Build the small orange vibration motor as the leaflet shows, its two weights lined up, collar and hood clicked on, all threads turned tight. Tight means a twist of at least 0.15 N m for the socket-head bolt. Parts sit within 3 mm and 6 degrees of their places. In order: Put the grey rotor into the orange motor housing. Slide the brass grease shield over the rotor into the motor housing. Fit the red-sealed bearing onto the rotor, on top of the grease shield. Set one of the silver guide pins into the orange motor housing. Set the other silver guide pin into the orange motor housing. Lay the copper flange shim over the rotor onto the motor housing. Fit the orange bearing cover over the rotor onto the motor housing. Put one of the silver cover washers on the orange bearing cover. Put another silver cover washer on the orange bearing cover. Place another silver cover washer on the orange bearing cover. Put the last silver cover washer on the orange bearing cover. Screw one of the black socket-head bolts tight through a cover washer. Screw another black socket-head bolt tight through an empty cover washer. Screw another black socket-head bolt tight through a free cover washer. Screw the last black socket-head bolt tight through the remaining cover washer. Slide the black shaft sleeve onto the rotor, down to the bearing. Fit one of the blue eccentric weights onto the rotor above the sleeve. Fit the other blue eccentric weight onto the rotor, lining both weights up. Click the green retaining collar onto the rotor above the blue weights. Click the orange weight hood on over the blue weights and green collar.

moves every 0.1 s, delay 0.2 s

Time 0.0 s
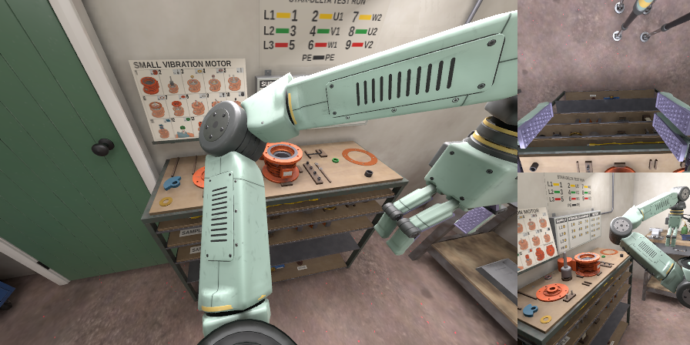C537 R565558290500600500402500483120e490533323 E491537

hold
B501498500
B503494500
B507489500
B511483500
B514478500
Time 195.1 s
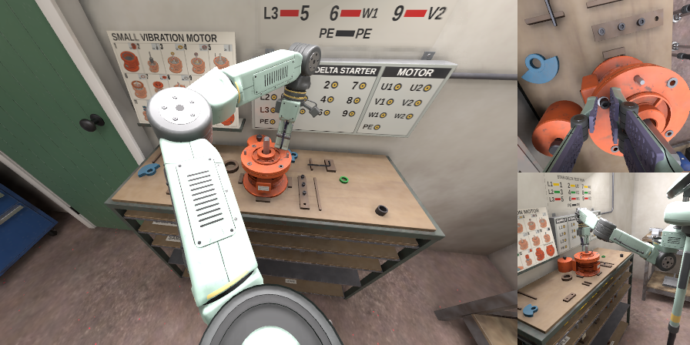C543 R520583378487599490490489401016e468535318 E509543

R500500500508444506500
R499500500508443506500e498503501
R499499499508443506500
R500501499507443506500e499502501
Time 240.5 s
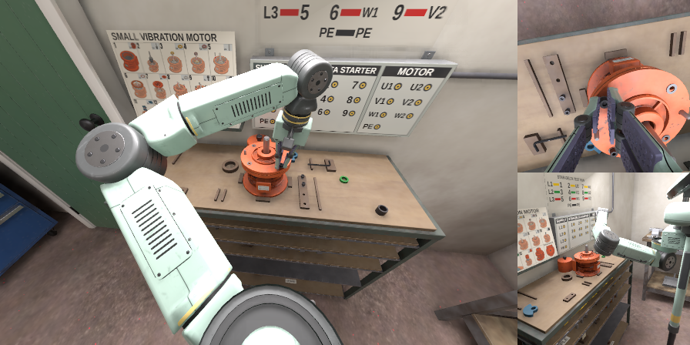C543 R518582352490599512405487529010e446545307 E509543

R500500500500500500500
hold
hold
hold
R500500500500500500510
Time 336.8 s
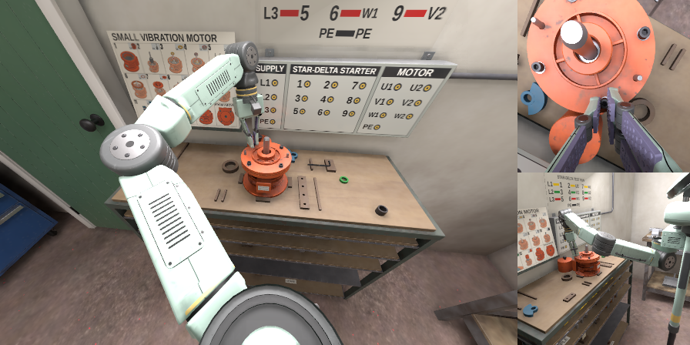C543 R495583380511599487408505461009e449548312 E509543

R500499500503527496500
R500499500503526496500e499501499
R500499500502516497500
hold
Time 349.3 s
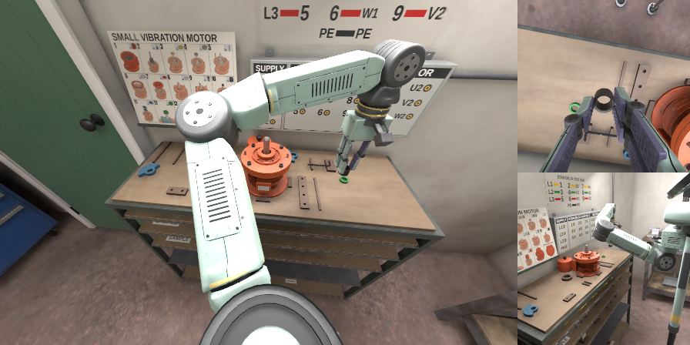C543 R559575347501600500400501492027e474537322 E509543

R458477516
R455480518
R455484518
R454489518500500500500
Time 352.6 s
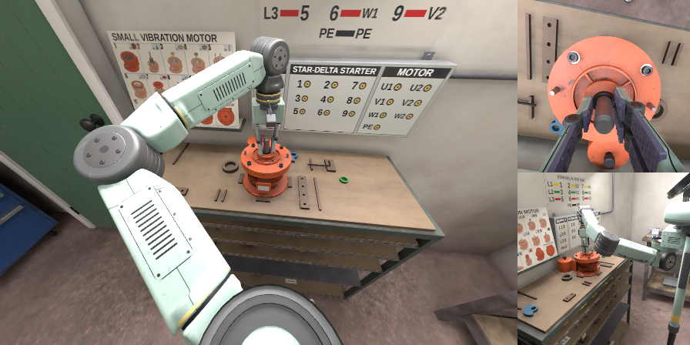C543 R506579366501600500400501492032e444546306 E509543

hold
hold
R500491500
R500480500500499500540
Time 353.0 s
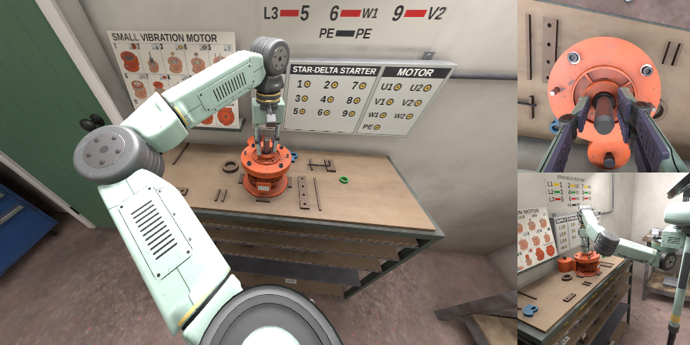C543 R506579366501600500400501492037e444546306 E509543

R501472500500493500540
R498467500500486500540
R486465501500478500536
R472468503500472500500
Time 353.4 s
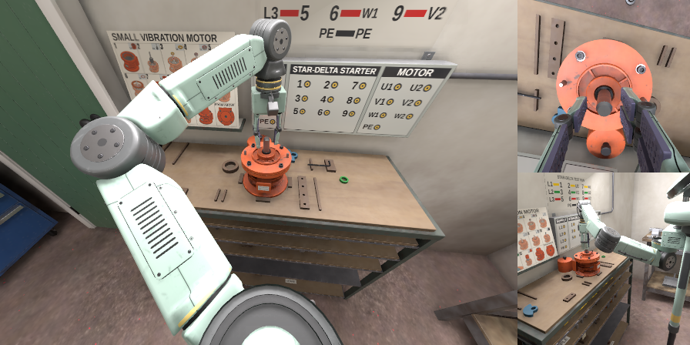C543 R506568366501600500402501481052e447540306 E509543

R459481505500471500500
R449493507500473500500
R446500507499475500500e485497481
R445501507499474500500
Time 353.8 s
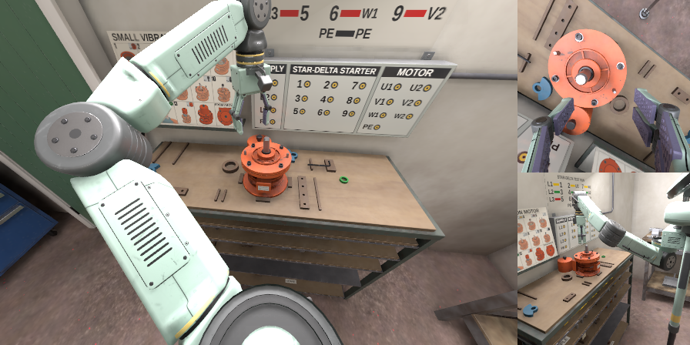C543 R490559368501600500418501443078e444535299 E509543

R446503506500474501500
R446506506500474501500
R448511506500475501500
R450516506500474501500
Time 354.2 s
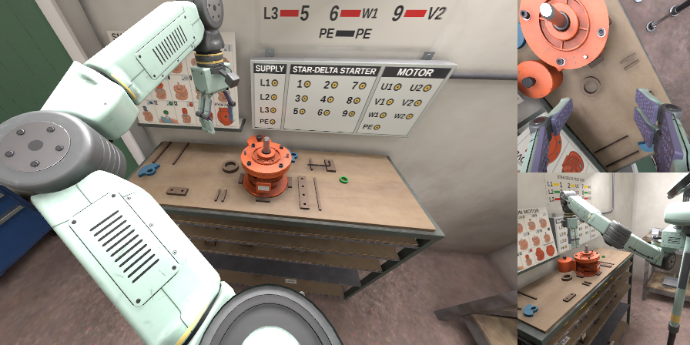C543 R466560370501600500446500416080e439535292 E509543

R451521506500474501500
R452525506500475501500
R454528506500475501500
R455529506501475501500
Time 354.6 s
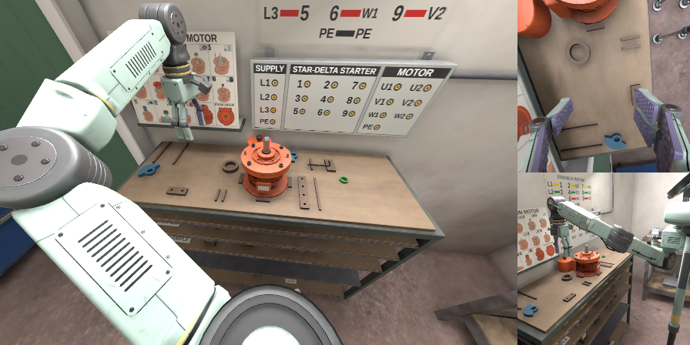C543 R444569372501600499482499402080e435539288 E509543

R455528505501475501500
R455528505500475500500
R454529505500474500500
R454530506500474501500
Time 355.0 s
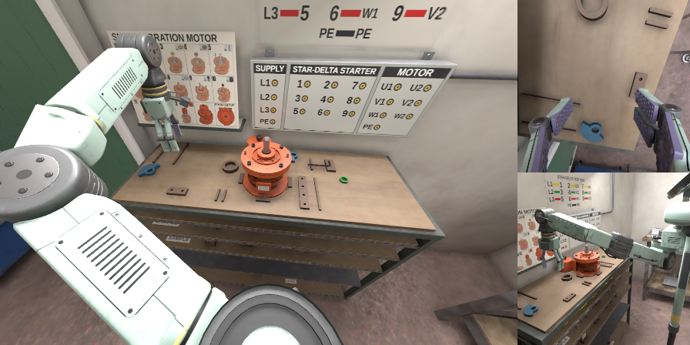C543 R424581374501600500520499402080e431545288 E509543

R455529506500475501500
R456529506501475501500
R455529506501475501500
R456528506500476501500
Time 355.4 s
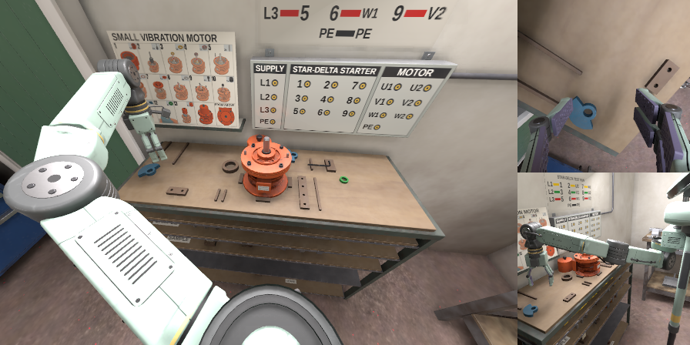C543 R404594376501600500556499417080e431552293 E509543

R467527505500481501500
R479524504501487501500
R489514502
R497504501500499501500
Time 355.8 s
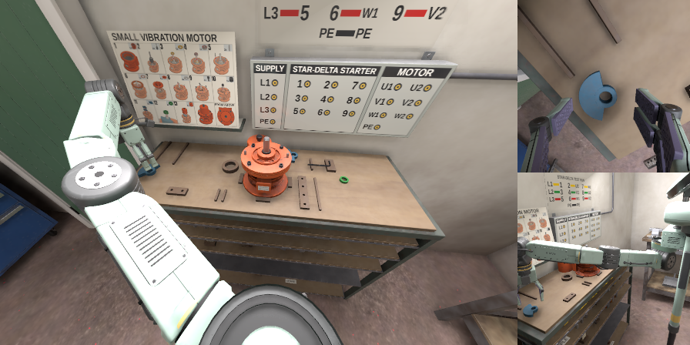C543 R389606378501600500578499437080e435559301 E509543

hold
hold
R500506500500500500492
R500512500
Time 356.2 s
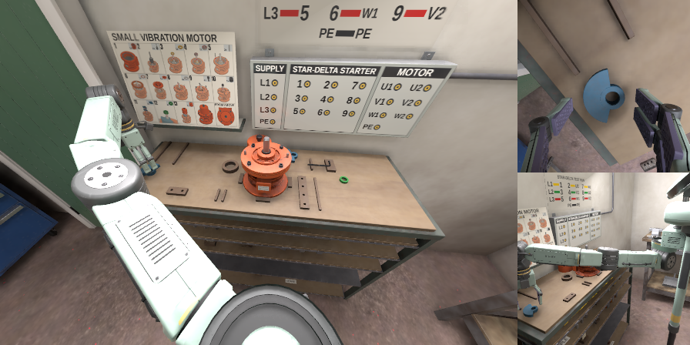C543 R388607378500600500578500438080e435560302 E509543

R500513500
R500511500
R500510499
R500509500
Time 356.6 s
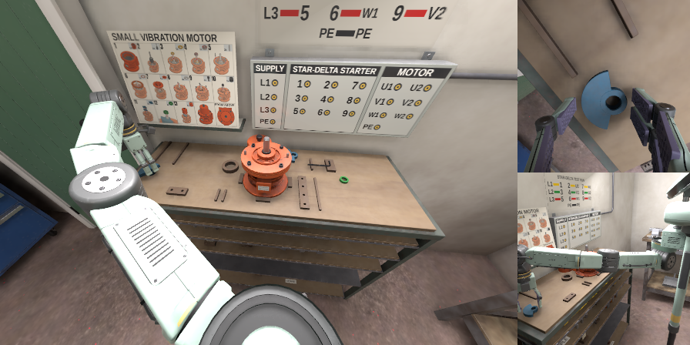C543 R388612378500600500578500438072e434562301 E509543

R500505500
hold
R500500500
R500500500500500500470
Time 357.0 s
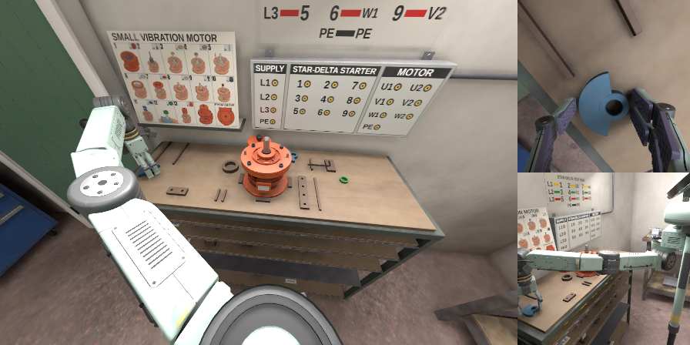C543 R388615378500600500578500438072e433563300 E509543

hold
hold
hold
hold
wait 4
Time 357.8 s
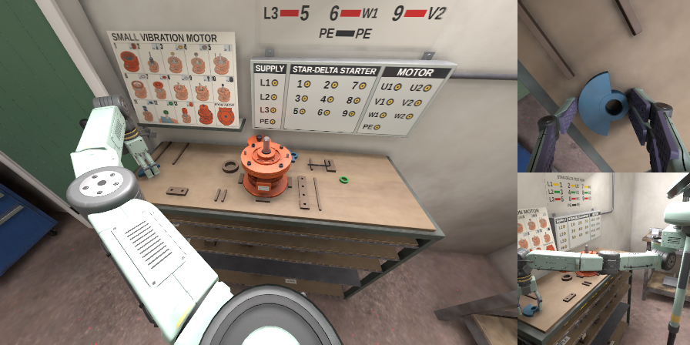C543 R388615378500600500578500438062e433563300 E509543

hold
hold
hold
hold
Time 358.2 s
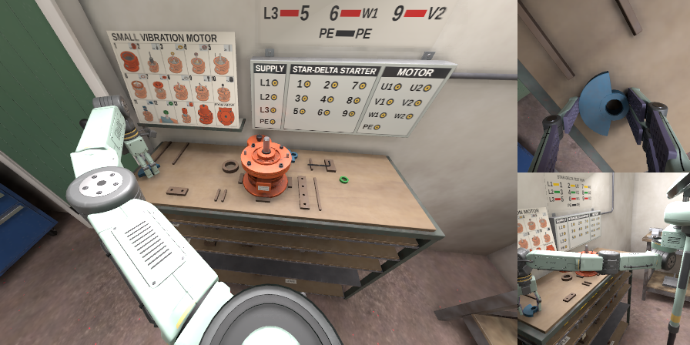C543 R388615378500600500579500438062e433563300 E509543

hold
R500494500
R502488500500499500500
R513482499500493500500
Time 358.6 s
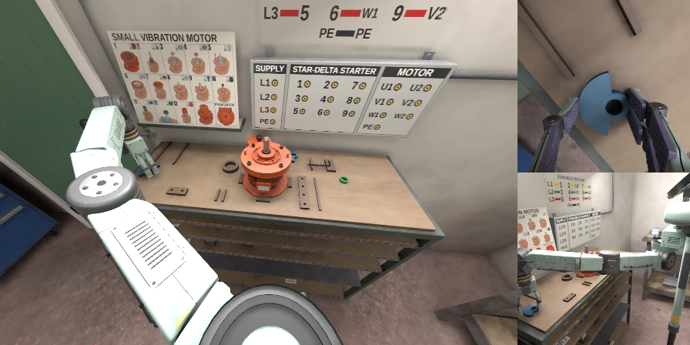C543 R388615378500600500579500438061e433563300 E509543

R525479496500487500500
R535475494500481500500
R542471493500476500500
R547469493500474499500
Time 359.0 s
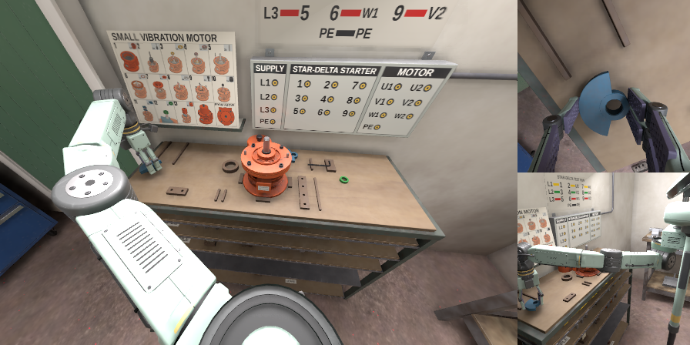C543 R396607377500600500586500449061e430557293 E509543

R546469493500474499500e500475484
R546470493500474499500
R546470493500474500500
R547469494500474500500
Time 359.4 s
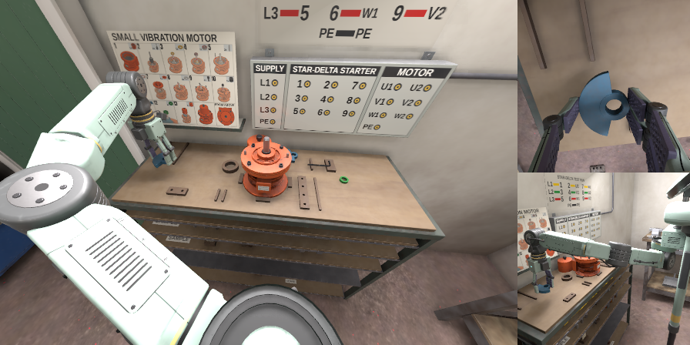C543 R415594374500600500599500485061e429547286 E509543

R546469494500474499500
R546469493500474499500e507486499
R546470493500474499500e505494503
R547471494500475499500e505496506
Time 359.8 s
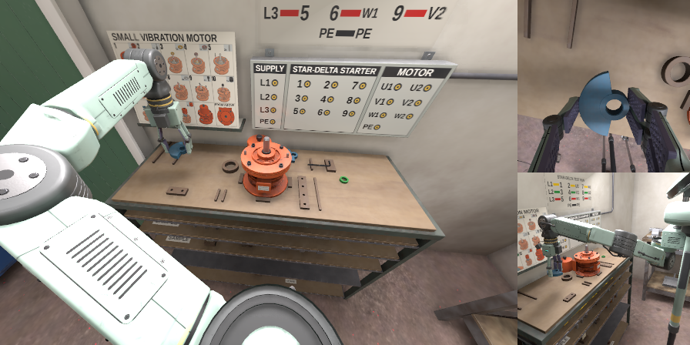C543 R435582372500600500597500524061e432538283 E509543

R547473494500475500500e506498510
R550476493500474500500e509493509
R552481493500473499500e511492510
R551485493500474499500e511494512
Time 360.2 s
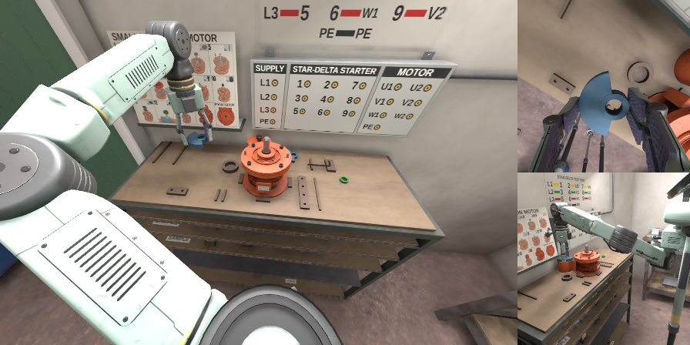C543 R456570369499600501581500558061e435536286 E509543

R553489493500474499500e513490511
R553492492499474500500e516486510
R553493492499474500500e516493514
R553493493500475499500e514501520
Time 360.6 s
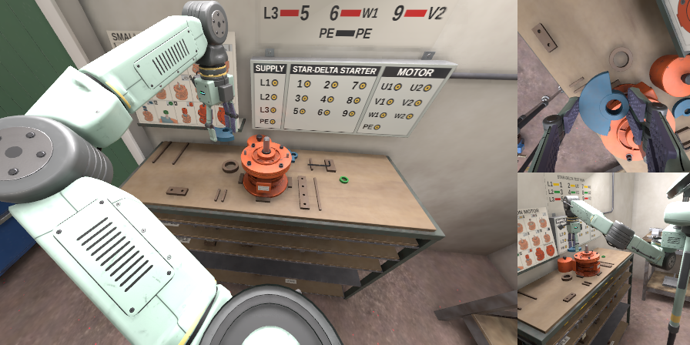C543 R478565367500600500552500585061e441531291 E509543

R550495493500476499500e515501520
R541501494500480500500e513499515
R528506496500485500500e508503511
R514505498500492499500e503504507
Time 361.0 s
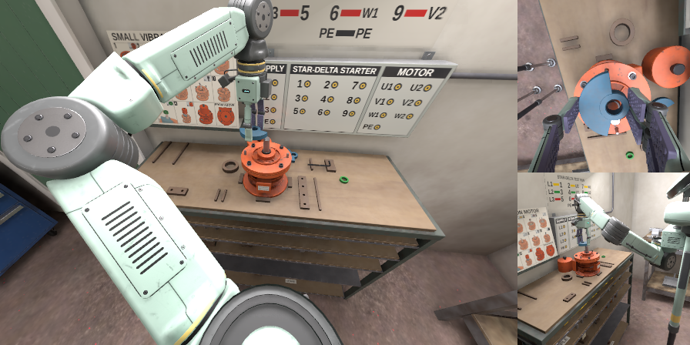C543 R501563364500600500519500598061e447531298 E509543

R504501499
hold
hold
R499501501
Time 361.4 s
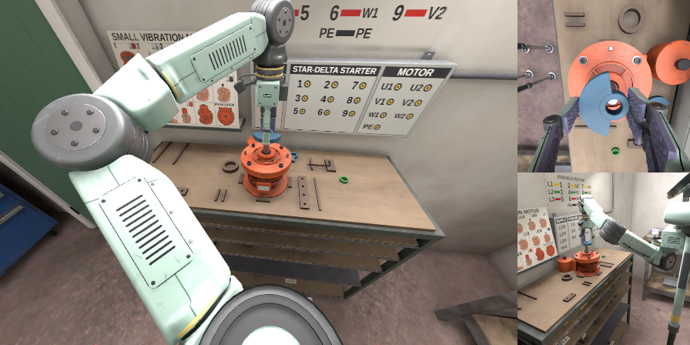C543 R506565363500600500509500600061e448532300 E509543

R498504501
R499506500
R500508500
R500512500
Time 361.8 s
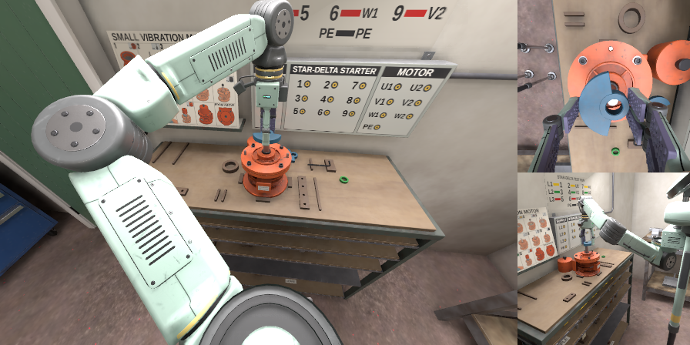C543 R506566363500600500509500600061e447533300 E509543

R500516500
R500519500
R500519500
R500515500
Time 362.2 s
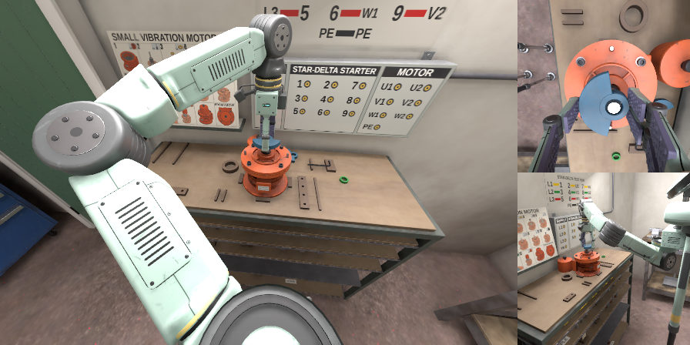C543 R506572363500600500509500600061e445536300 E509543

R500508500
R500503500
hold
R500500500
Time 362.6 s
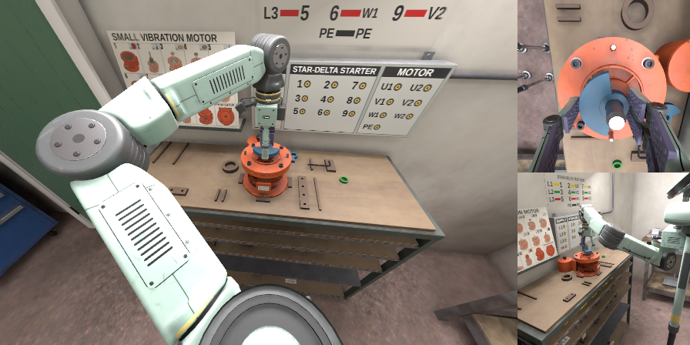C543 R506578363500600500509500600061e444537300 E509543

hold
R500501500500500500510
hold
hold
hold
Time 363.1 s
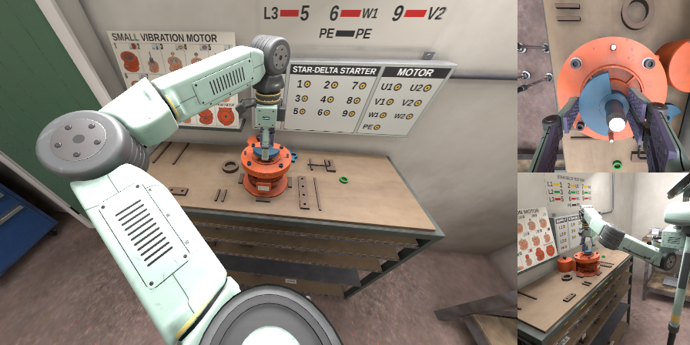C543 R506578363500600500509500600068e444538301 E509543

hold
hold
R500490500
R501480501500500500509
R507475508
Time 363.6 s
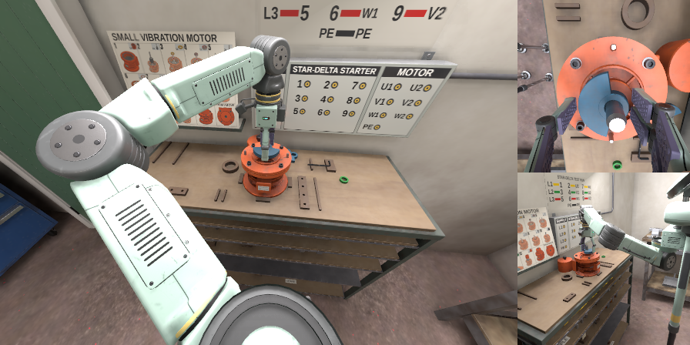C543 R506577363500600500509500600072e444537300 E509543

R514474517500501500500
R520470524501508500500
R521469526502517500500
R516478520503529501500
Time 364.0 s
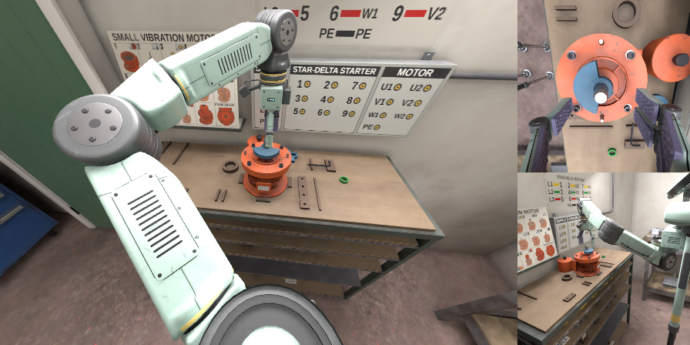C543 R511565370501600500514500599081e453532306 E509543

R510491512503540501500
R505499507504545501500e502513510
R504500505504546502500e499513508
R504500505504546503500
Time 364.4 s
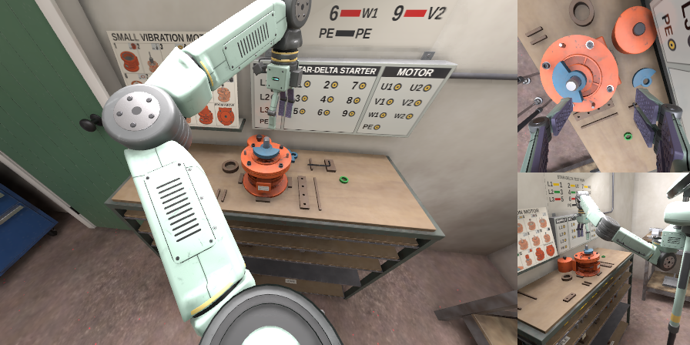C543 R516559376501600504563496577081e460534312 E509543

R504500505504546503500
R504500505504545503500
R504500505504545504500
R504500505504546505500
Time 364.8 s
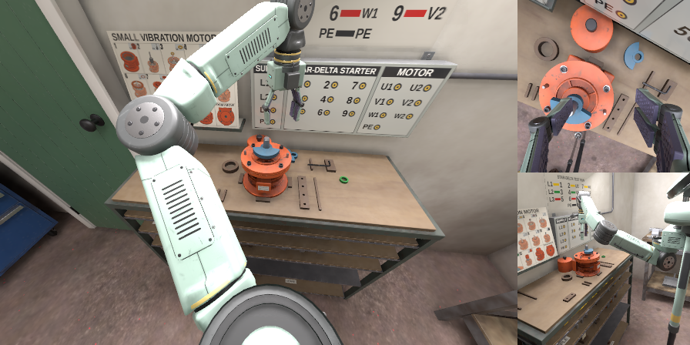C543 R517559378501600509598497520081e460538315 E509543

R504501505504546505500
R504500505504544506500
R504500505504545507500
R504500505504546507500
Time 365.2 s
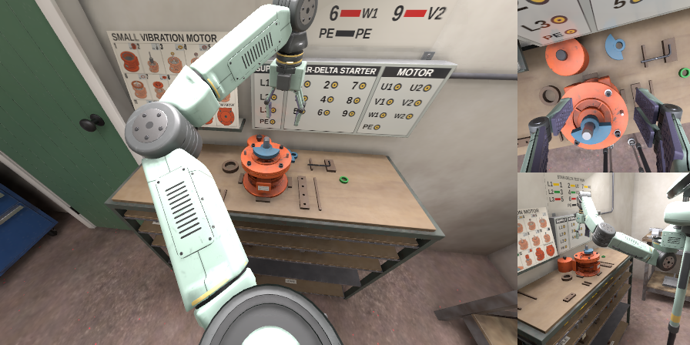C543 R519559381501599515588506453081e461541317 E509543

R504500506504545507500
R504500505504545508500e500497498
R504500505505545509500e499495497
R504499505505544509500
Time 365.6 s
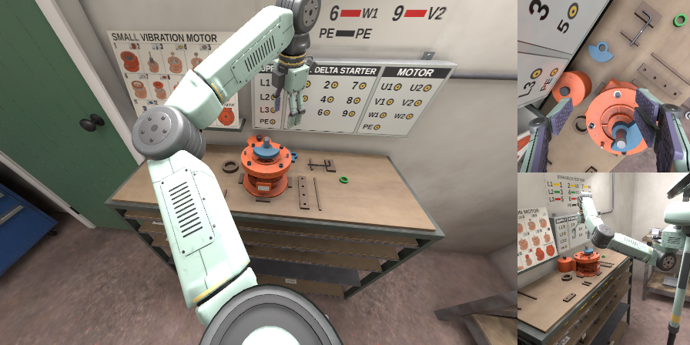C543 R521559383502598519537517409081e461542318 E509543

R504500505504543509500
R504501505504544510500
R504500505505544511500
R504499505505545512500
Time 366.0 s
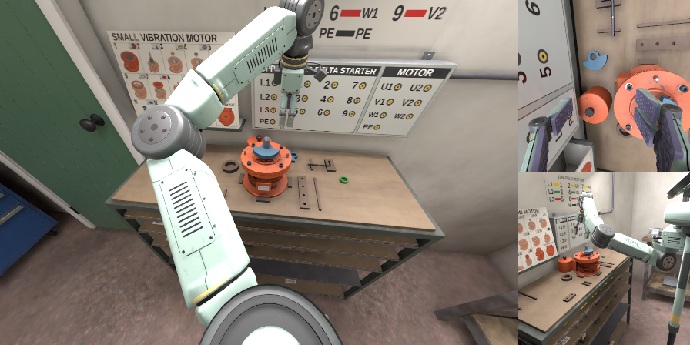C543 R523559385502597524471524407081e461543318 E509543

R504500505505544512500
R504501505504544513500
R504502506504543513500
R506510508505544514500
